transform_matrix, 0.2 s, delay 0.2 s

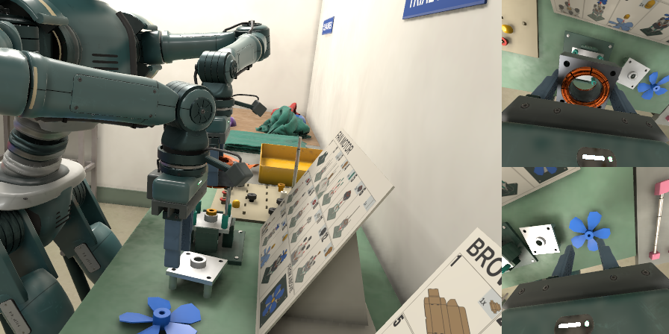R 361 -300 125, 1 1 -100, 1 -100 -1, 43. L 348 -18 161, 7 1 -100, 11 -99 0, 84. Base. Camera 520 -864 421, -12 96 -27, 98 15 11
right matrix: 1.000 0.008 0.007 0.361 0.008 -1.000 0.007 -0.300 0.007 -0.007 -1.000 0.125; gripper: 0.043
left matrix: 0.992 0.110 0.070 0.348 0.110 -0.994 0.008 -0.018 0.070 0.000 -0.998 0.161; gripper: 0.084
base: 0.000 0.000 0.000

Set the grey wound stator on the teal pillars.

right matrix: 1.000 0.008 0.008 0.361 0.008 -1.000 0.007 -0.300 0.008 -0.007 -1.000 0.125
left matrix: 0.991 0.109 0.072 0.347 0.109 -0.994 0.006 -0.018 0.072 0.002 -0.997 0.141; gripper: 0.074
